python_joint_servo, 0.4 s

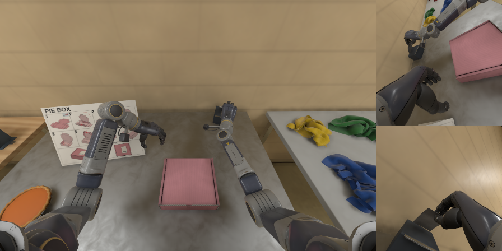R joints 9 36 -26 52 -104 -30 118, 765 -220 150, 86 -22 -47, 45 -12 89, 0, tips 15 42 124, 21 54 125, 4 55 125, -12 53 121, -28 53 110. L joints 33 44 -37 88 58 -100 -46, 502 162 144, -2 5 -100, -34 94 5, 60, tips 15 -9 124, 21 -84 126, 4 -85 125, -12 -85 121, -27 -87 109. Torso joints 589. Base. Head 0 45. Camera 116 0 653, 71 0 -71, 0 -100 0
right.servo_j([0.149, 0.620, -0.454, 0.909, -1.817, -0.523, 2.059])
right.gripper.move(0.000)
right.move_thumb(0.015, 0.042, 0.124)
right.move_index(0.021, 0.054, 0.125)
right.move_middle(0.004, 0.055, 0.125)
right.move_ring(-0.012, 0.053, 0.121)
right.move_little(-0.028, 0.053, 0.110)
left.servo_j([0.572, 0.775, -0.654, 1.537, 1.020, -1.751, -0.807])
left.gripper.move(0.060)
left.move_thumb(0.015, -0.009, 0.124)
left.move_index(0.021, -0.084, 0.126)
left.move_middle(0.004, -0.085, 0.125)
left.move_ring(-0.012, -0.085, 0.121)
left.move_little(-0.027, -0.087, 0.109)
torso.move(0.589)
base.move(0.000, 0.000, 0.000)
head.move(0.000, 0.785)

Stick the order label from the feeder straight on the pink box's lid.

right.servo_j([0.137, 0.622, -0.412, 0.957, -1.840, -0.508, 2.036])
right.move_thumb(0.017, 0.060, 0.115)
right.move_index(0.020, 0.043, 0.121)
right.move_middle(0.004, 0.049, 0.123)
right.move_ring(-0.012, 0.051, 0.120)
right.move_little(-0.028, 0.051, 0.110)
left.move_ring(-0.012, -0.086, 0.121)
left.move_little(-0.027, -0.088, 0.109)
